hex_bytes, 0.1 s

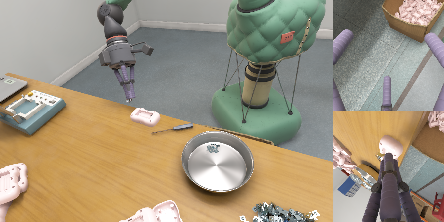R -162 365 476, 13 77 -63, -23 64 73, 2. L 694 316 496, -73 62 -29, -45 -13 88, 102. Camera 1171, -10 68 73, 99 14 0

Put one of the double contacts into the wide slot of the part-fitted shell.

7F47D48167317E7796FFF800800800800800800001
